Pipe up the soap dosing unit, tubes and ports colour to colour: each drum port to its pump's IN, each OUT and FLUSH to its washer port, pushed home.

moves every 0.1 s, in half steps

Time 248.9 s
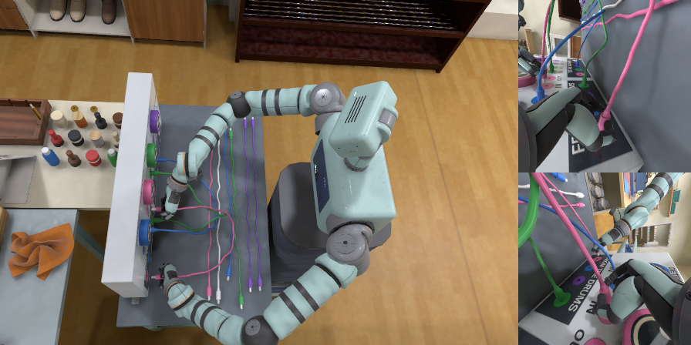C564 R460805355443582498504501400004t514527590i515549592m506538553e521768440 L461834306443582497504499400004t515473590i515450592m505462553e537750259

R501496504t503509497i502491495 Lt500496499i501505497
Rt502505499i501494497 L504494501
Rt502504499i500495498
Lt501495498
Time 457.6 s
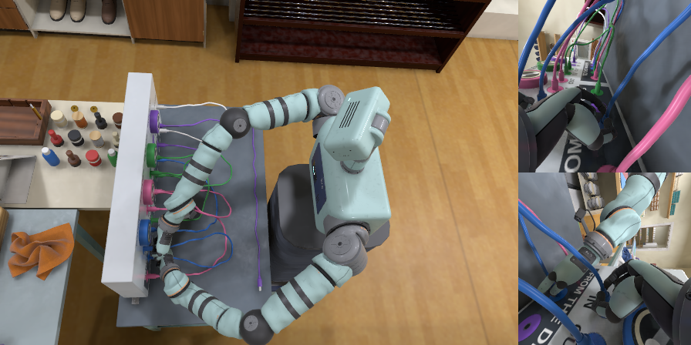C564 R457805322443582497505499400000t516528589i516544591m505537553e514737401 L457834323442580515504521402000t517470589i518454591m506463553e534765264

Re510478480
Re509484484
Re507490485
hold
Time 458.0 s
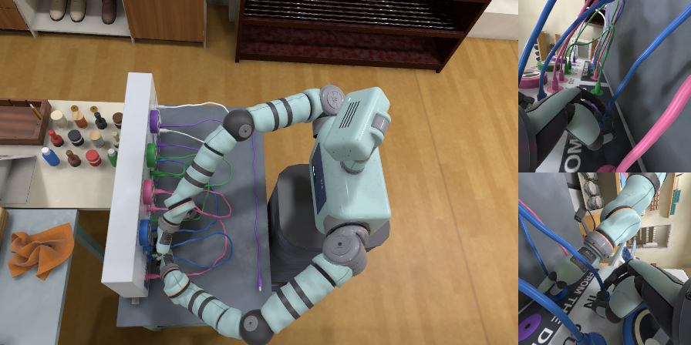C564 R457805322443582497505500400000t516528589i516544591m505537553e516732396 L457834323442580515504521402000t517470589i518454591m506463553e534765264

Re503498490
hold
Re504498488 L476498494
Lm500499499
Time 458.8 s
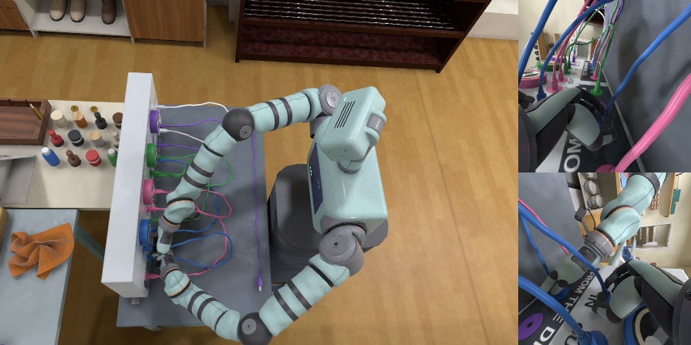C564 R457805322443582497504500400002t515528590i515548591m505536557e518727394 L457834323442580514504521402001t515472589i516452591m506463557e535764262

R508492504i499512500m500500503 L506492500t499509502i498488501m500500505
R511490502t499496500i499506500m500501504 L509490501t500504500i498491500m500500504
R516486503t500499499i500502500 L514486503i499497500
R520480503i500499500 L520478503i500501500
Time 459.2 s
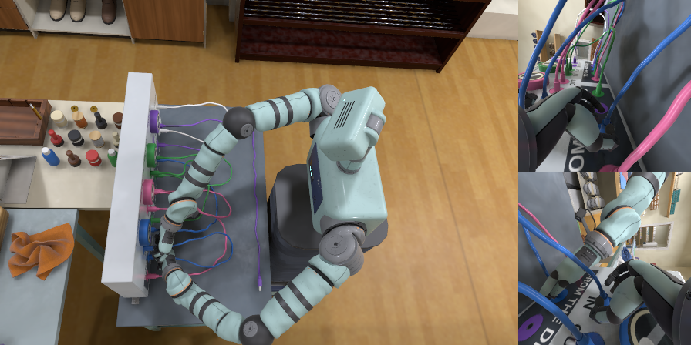C564 R459803322443582497504500400015t514521591i514559591m505536562e519724394 L459832323442580514504521402015t514479591i514440591m506463563e536763261

R533466514500504500500 L528468488
R549448529500512500500e525420504 L536456464i500501500
R561440540500516500500e533408509 L544448450
R562440548502518499500e537412514 L547446447
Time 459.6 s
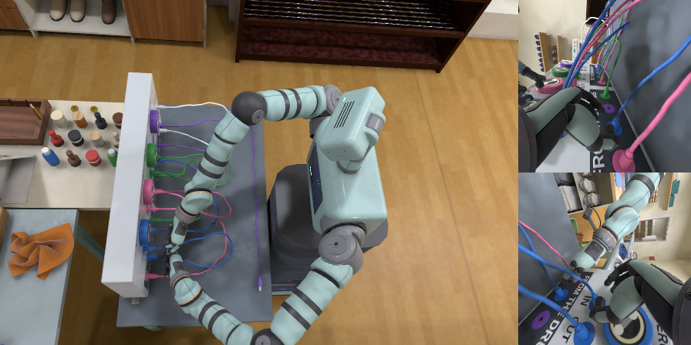C564 R470793329442582502495499400014t514521590i514558591m505537563e524708395 L467823314442580514505521402014t514479590i514442591m506463563e543755252

R555446559502518499500 L544446446
R545458571500520500500 L542448447
R530472583500520500500 L541450449
R518484591502518499500 L541450447
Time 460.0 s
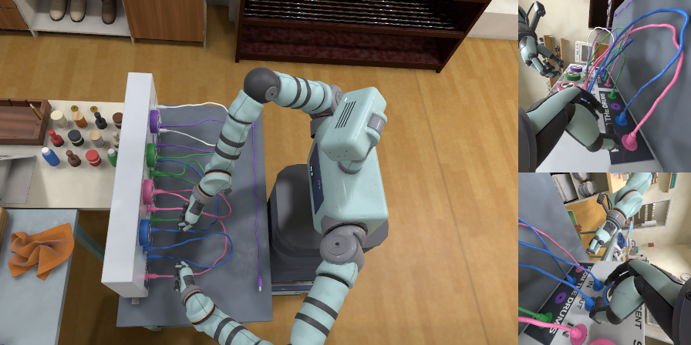C564 R478785345443581510481499402014t514521590i514558591m505537563e530693403 L477812302442580514505521402014t514479590i514442591m506463563e554745243

R511492596502518499500 L543456453500498500500
R509496595502518499500 L545466460499492498500
R509496595500518500500e505482549 L537478474497482499500
R509496595500518500500e504486554 L524488489495472498500
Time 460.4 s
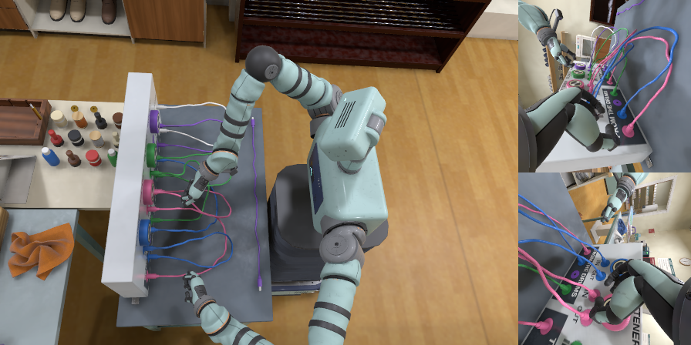C564 R480784366444581518469499405014t514521590i514558591m505537563e530688416 L485806294441581507515519403014t514479590i514442591m506463563e566737238

R509496595502518499500e497496575 L516494496495466498500
R507498597502518499500e493508592 L512494498495464498500
R507498595500518500500e494516602 L513496500495464498500
R507496595500518500500e502522606 L515496499493466498500
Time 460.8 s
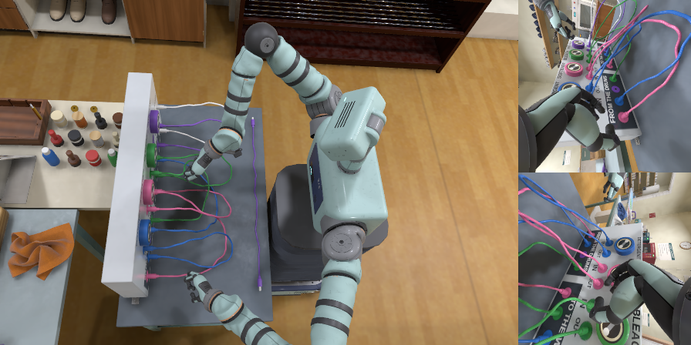C564 R482784387448581525456499410014t514521590i514558591m505537563e530689437 L487806293443581488541515410014t514479590i514442591m506463563e567730239

R508496593503518501500e509528609 L516496498493466498500
R510496592503516501500e518536610 L516496496493464498500
R508496593500516500500e528540609 L516498496493464498500
R505498592500518500500e535544604 L515500499493464498500
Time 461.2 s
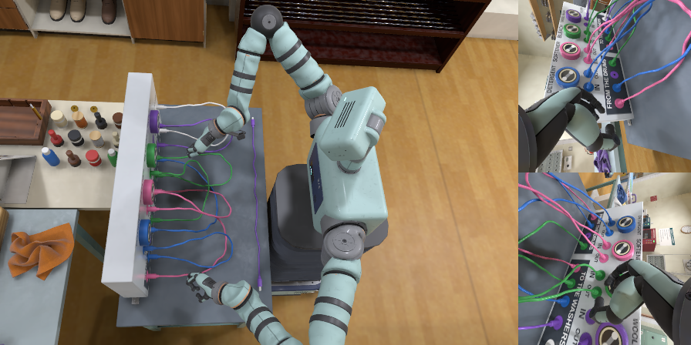C564 R483784407451581532445499416014t514521590i514558591m505537563e534697462 L491806291450581470564511424014t514479590i514442591m506463563e565728240

R504498588502520499500e538546588 L515500499495464498500
R499500581503524501500e533544569 L515498499495464498500
R500500572503528503500e527538552 L516498498493466498500
R502502565503532503500e521534539 L516500496493466498500
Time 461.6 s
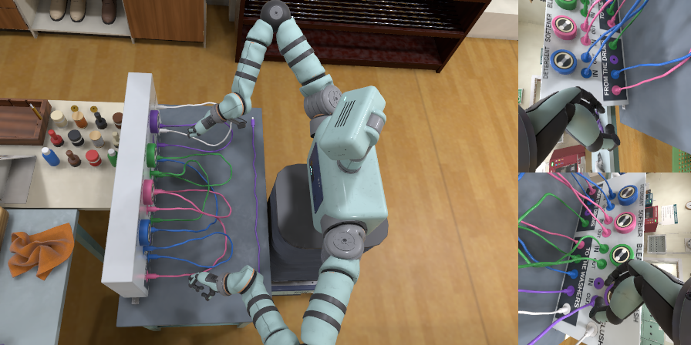C564 R483785425457580542430500429014t514521590i514558591m505537563e542706479 L495806290462581454582506444014t514479590i514442591m506463563e559729242

R505502562503532501500e518532532 L515500495493464498500
R510502562503532501500e520520525 L516500496493464498500
R514502563503532503500e517512517 L518500496493464498500
R518504562505532502500 L518500496493464498500
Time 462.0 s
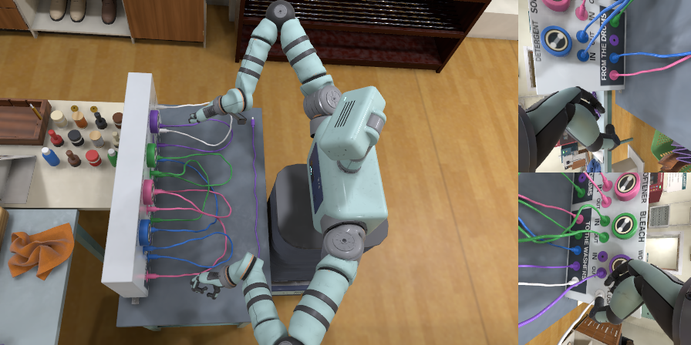C564 R486786440468579553415500448014t514521590i514558591m505537563e547711486 L498807289478579443595503468014t514479590i514442591m506463563e551731246

R520504561505532502500 L516498496493464498500
R520504561503532501500e519518517 L513500495493464498500
R516502562503532501500e522518520 L513500495493464498500
R514502563503532503500 L513500495495466498500
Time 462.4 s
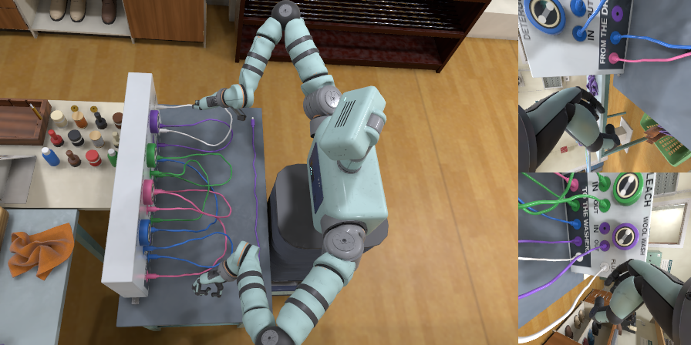C564 R490787454481577561404500470014t514521590i514558591m505537563e552714490 L502808288496576436600500495014t514479590i514442591m506463563e542734252

R511502547503524501500 L511498496495474498500
R507498519502512499500
hold
hold
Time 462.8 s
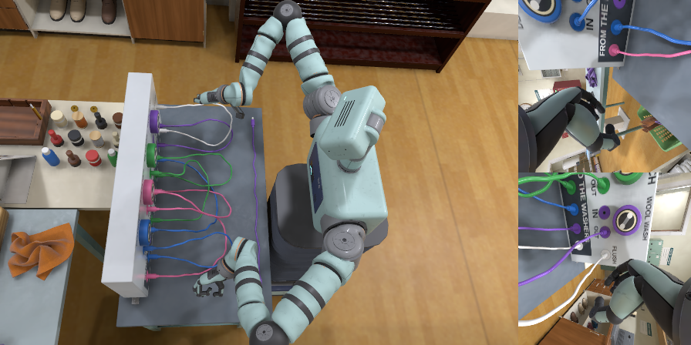C564 R491787458486577563402500478014t514521590i514558591m505537563e554715491 L503808287502575434600500503014t514479590i514442591m506463563e539735254

L502498499
R502498499
hold
L502498499
hold
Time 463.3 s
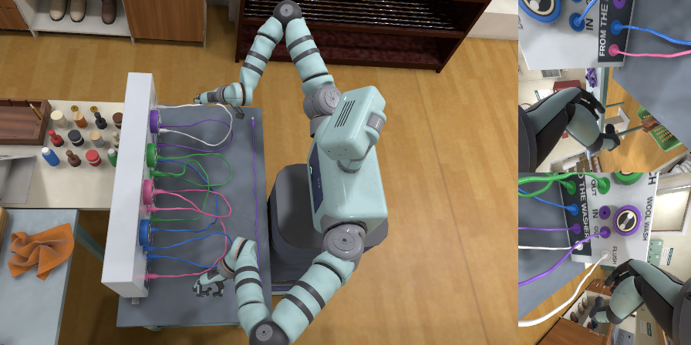C564 R491788458486577563402500478014t514521590i514558591m505537563e554715491 L503808287502575434600500503014t514479590i514442591m506463563e539735254

hold
R502494499 L502496499
R502482499501500502500e506512511 L502484499501500502500e510504492
R502466499e513514519 L504466499e522506486
R504456501e515506518 L504454501e526502484
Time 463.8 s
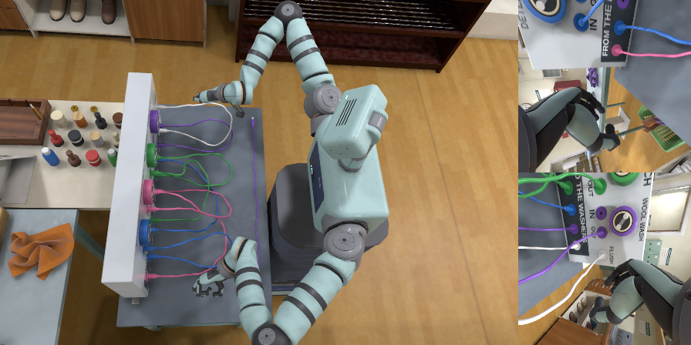C564 R490784458486577563402500478014t514521590i514558591m505537563e555717493 L503804287502575434600500503014t514479590i514442591m506463563e542735252

R504454501e512502515 L504454501e525502487
R502458499e508500510 L504460499e524506489
R499472498e503506508 L501474497e521514493
Re500518506 L499492498e518524496
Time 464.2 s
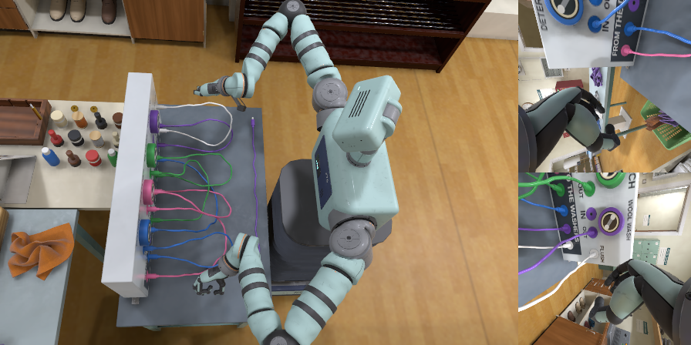C564 R491775458486576563402500479014t514521590i514558591m505537563e558717496 L503796287502575434600500503014t514479590i514442591m506463563e547736250

R500500500 L500500500500500500500e508520499
hold
hold
hold
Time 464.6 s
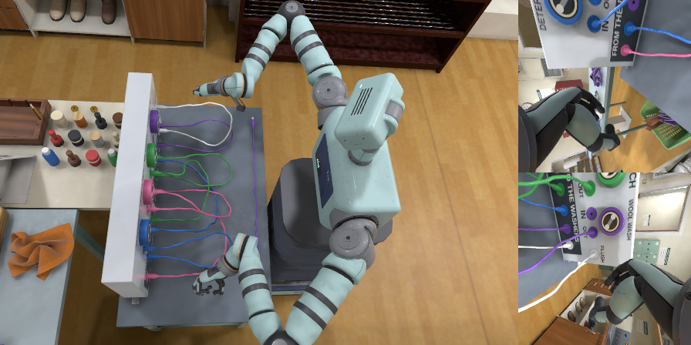C564 R491776458486577563402500478014t514521590i514558591m505537563e558719496 L503796287502575434600500503014t514479590i514442591m506463563e548739249

B500498500
B500489500
B501475501
R501500510 B502464501
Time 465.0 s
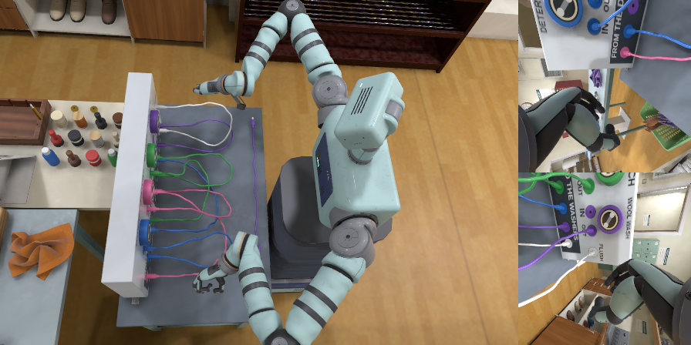C564 R491775460486576563402500478014t514521590i514558591m505537563e557719501 L503797289502576435600500503014t514479590i514442591m506463563e548739255

B502463500
B501473500
hold
hold
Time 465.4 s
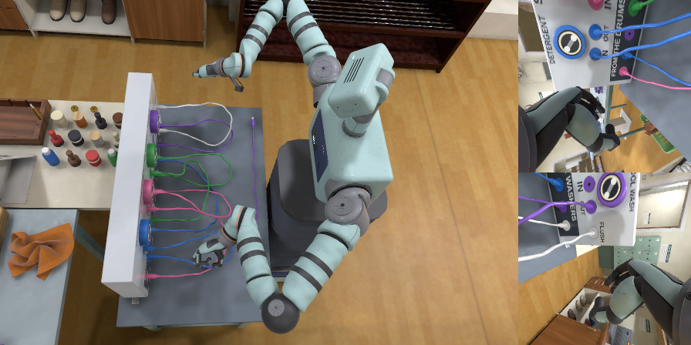C564 R489777479486577562402500478014t514521590i514558591m505537563e556719513 L501795308502574433600500503014t514479590i514442591m506463563e547739266

hold
hold
hold
hold
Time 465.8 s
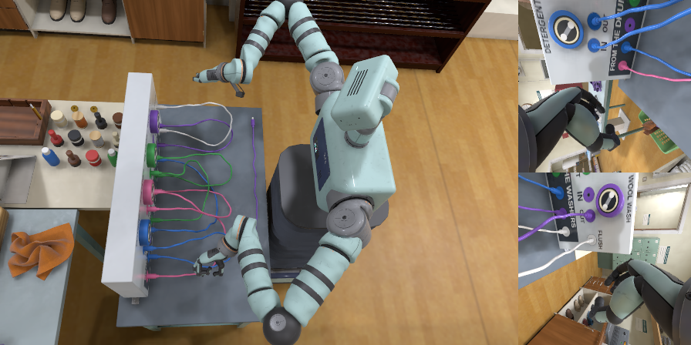C564 R489775472486576563402500478014t514521590i514558591m505537563e556719512 L502797301502576435600500504014t514479590i514442591m506463563e547739265

hold
hold
hold
hold
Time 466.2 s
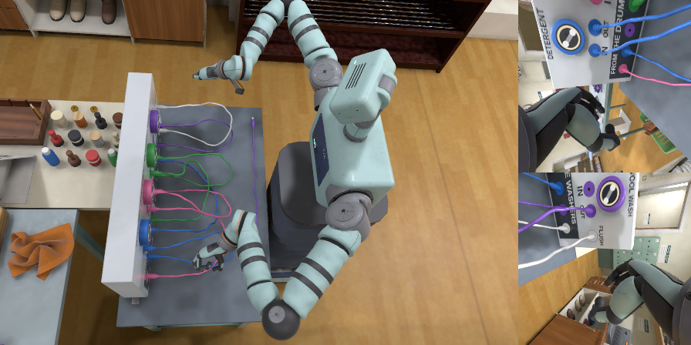C564 R489776475486577563402500478014t514521590i514558591m505537563e556719512 L502796304502575434600500503014t514479590i514442591m506463563e547739266

R525532499502504499500 L527520486
R548572508502510499500 L551542482
R552586513500512500500 L560548478
R546586511500512500500 L558548479500498500500
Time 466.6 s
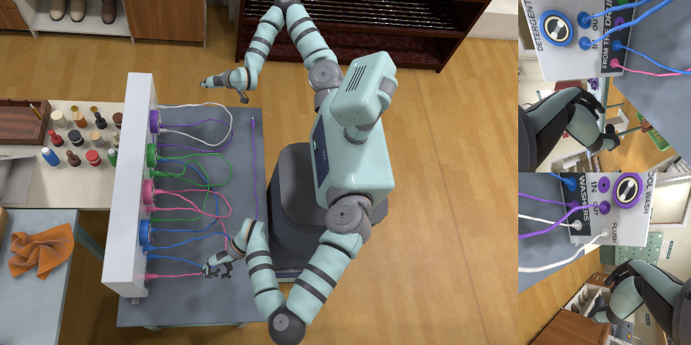C564 R497789476490576564401500484014t514521590i514558591m505537563e556725513 L510804300502575434600500503014t514479590i514442591m506463563e552742262

R548586508503512501500 L555554482
R551584505502512499500 L550558484
R551578501502510499500 L549552493
R554570496500506500500e494552494 L548546504e510534503
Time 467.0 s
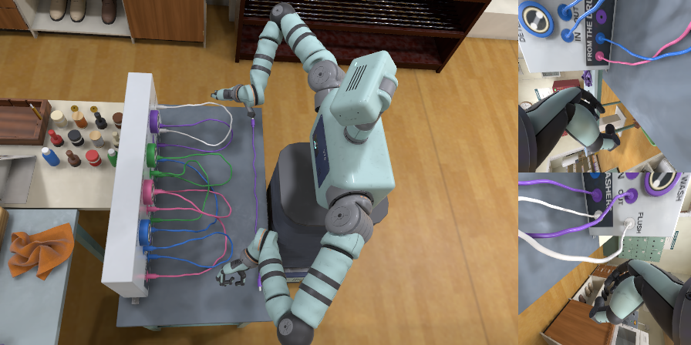C564 R507808477495575566400500493014t514521590i514558591m505537563e554738512 L521816297503576435600500504014t514479590i514442591m506463563e558750261

R559562492e498548494 L551540511e509538507
R562554488e504550494 L552536515e513542508
R565548487500500500500e511550494 L553534517
R567546486 L554532515
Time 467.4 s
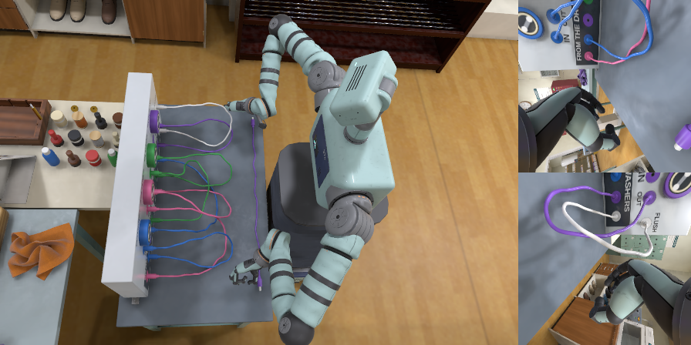C564 R521821475495575566400500494014t514521590i514558591m505537563e555749511 L533825300503576435600500504014t514479590i514442591m506463563e561759262

R567544486 L554532515
R567544486 L553536517
R565546487 L551536518
R559544487e521550486 L547534517e522540515
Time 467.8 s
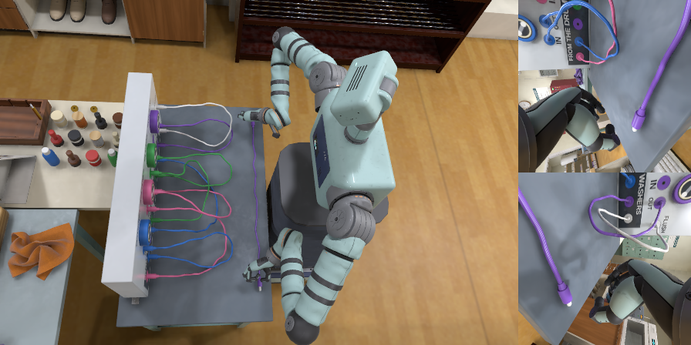C564 R535832472496575566400500493014t514521590i514558591m505537563e561761510 L544833304503576435600500504014t514479590i514442591m506463563e567770265

R535526492 L529520511
R511508496
hold
R500496500
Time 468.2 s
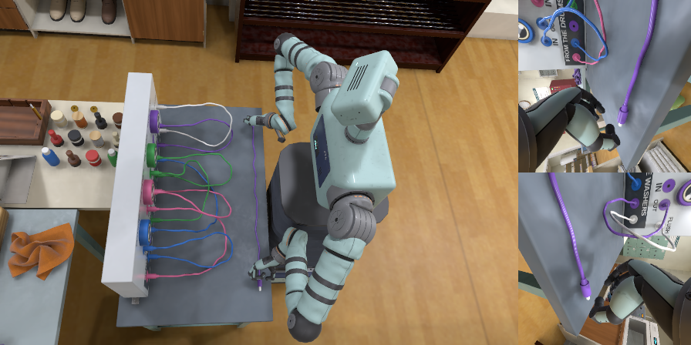C564 R540836471496575566400500493014t514521590i514558591m505537563e562765508 L548836305503575434600500504014t514479590i514442591m506463563e569773266

hold
L502498499
R500498500
hold
R499498498
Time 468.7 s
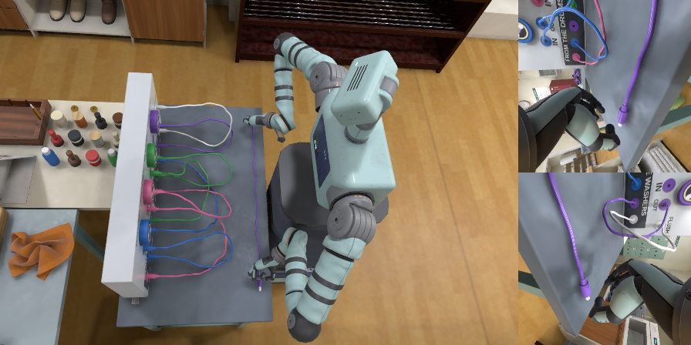C564 R540836471496575566400500494014t514521590i514558591m505537563e562765508 L548836305503576435600500504014t514479590i514442591m506463563e569773266

hold
hold
hold
R503518501500498500500 L501518502
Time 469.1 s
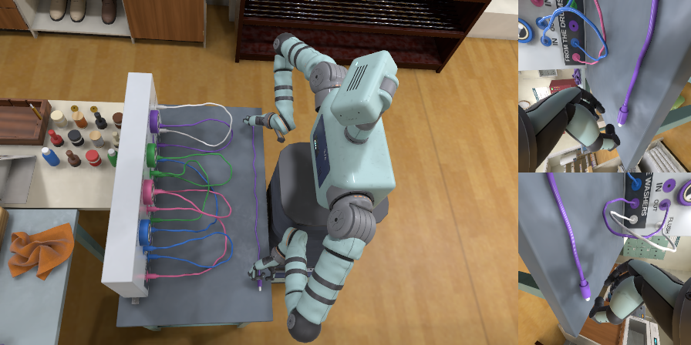C564 R539836471495575566400500493014t514521590i514558591m505537563e562765508 L548837305503576435600500504014t514479590i514442591m506463563e569773266

R503538501500496500500 L499538504
R501538502500496500500 L499538504
R501530502 L501530502e483508512
R503516501 L503518501e486502507
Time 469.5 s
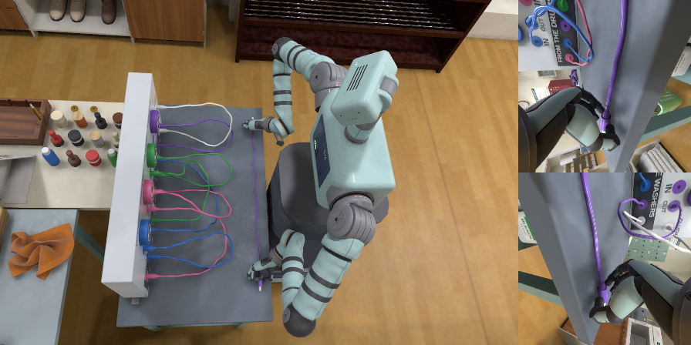C564 R539845471494575566400500491014t514521590i514558591m505537563e561768506 L547845306503575434600500504014t514479590i514442591m506463563e566776269

R502504499 Le496500501
hold
hold
R500498500t500503500i500498500 L501498497t500498500i500503500
R501500502t500505500i500495500 Lt501496500i501505500
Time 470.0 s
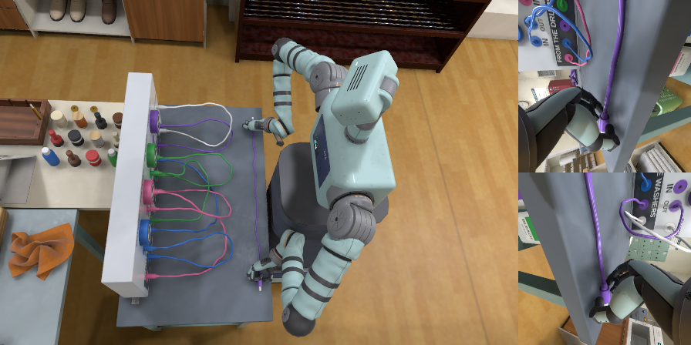C564 R539845471494575566400500491014t514521590i514558591m505537563e561769506 L547845306503576434600500504014t514479590i514442591m506463563e566776270

hold
Rt501503500i501496500 Lt501497500i501505500
Ri501496500 Li500504500
Rt501502500i501496500 Lt500498500i500504500
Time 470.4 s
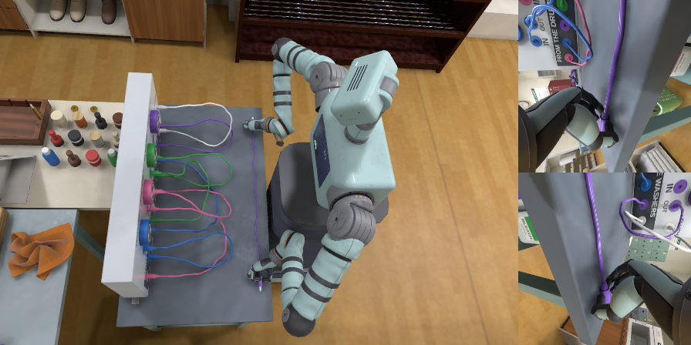C564 R539845471494575566400500491007t514525590i515553591m505537563e561769506 L547845305503576435600500504007t514475590i515447591m506463563e566776270

Ri500496500 Lt500498500i500504500
Rt500499500i500499500 Lt500501500i500501500
Rt501504498i501496498m500500498 Lt501497498i501504498m500500498
Rt501508496i501492496m500500497 L502498499t501493497i501507496m500500497
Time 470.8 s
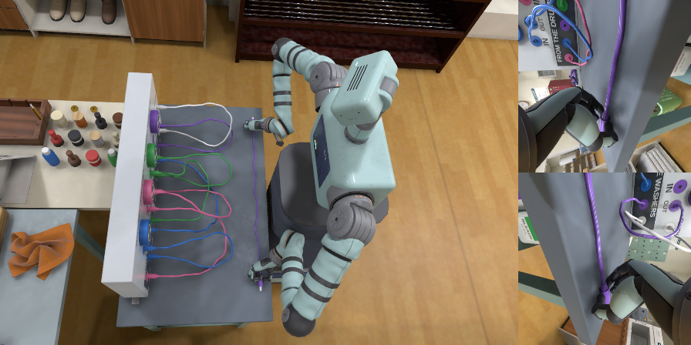C564 R539845471494575565400500491006t514526590i515551591m505537562e561769506 L547845305503576435600500504006t514475590i515449591m506463562e566776270

R502492499t502510495i502491495 L503490501t501490496i502510495
R502482499t502510496i502490496m500500497 L503480501t501493497i502507496m500500497
R503468497t501506498i501493498e498486507 L501468502t501495499i501505499
R503460497t500503499i500496499m500500497e499484509 L501460504t500497499i500504499m500500497
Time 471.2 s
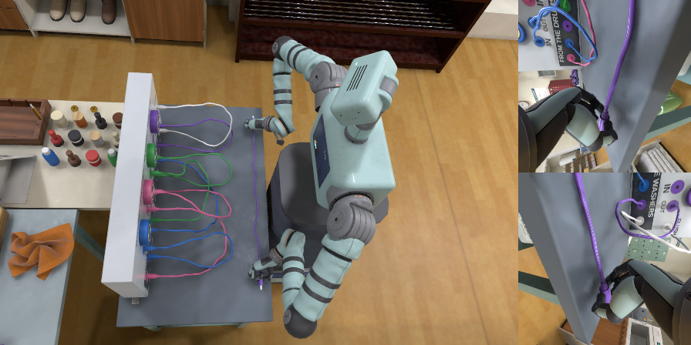C564 R539842471494575565400500491004t515527590i516550591m506537558e561767507 L547842306503576435600500504004t515473589i516450591m506463559e567775268

R501472497 L503472501
Rm500500497 Lt500496499m500500497
hold
Lt501495499i501505498m500500498
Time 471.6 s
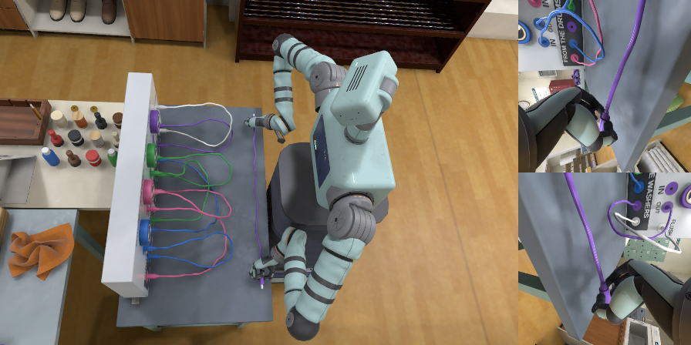C564 R539839471494575565400500491005t515526590i515550591m506537556e561766508 L547838306503576435600500504005t514474590i515450591m506463556e568774267

R498492501m500500498 L497492503500502500500m500500498
R480468509 L477468513m500500498
R459444521 L456442520501502502500
R445436524t501505499i501496498m500501499 L445432524500504500500e478488504
